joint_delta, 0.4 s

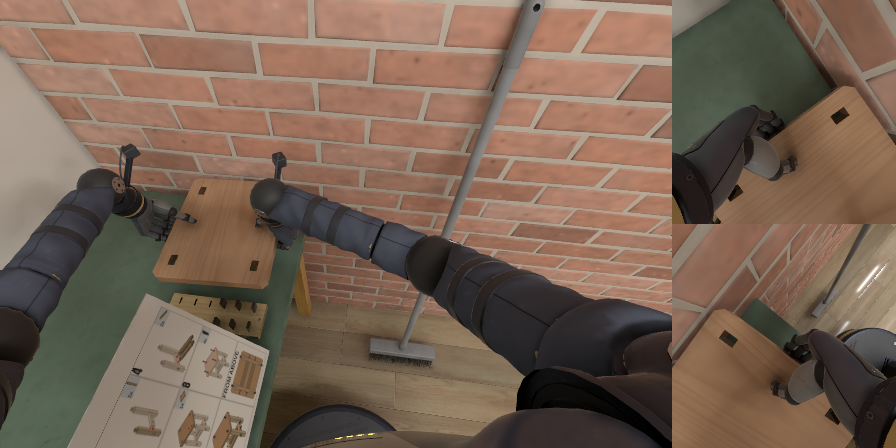R joints 46 3 -60 67 26 -80 159, 608 39 87, 41 58 -71, -5 -76 -65, 39, tips 15 23 124, 21 83 125, 4 72 126, -12 72 121, -28 77 109. L joints 51 26 -47 47 59 -67 80, 673 236 87, -2 -72 -70, -41 -63 66, 38, tips 16 -24 124, 21 -82 125, 4 -71 126, -13 -71 122, -28 -76 109. Torso joints 762. Base. Head -14 54. Camera 124 -17 724, 58 -14 -81, -24 -97 0

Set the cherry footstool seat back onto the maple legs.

R505495501499497486500485t501519495i500489499m501491496r500497499l501498500 L499504499517486495513485t499482496i500511499m500507498r500502499l500502500 T543 B500500500
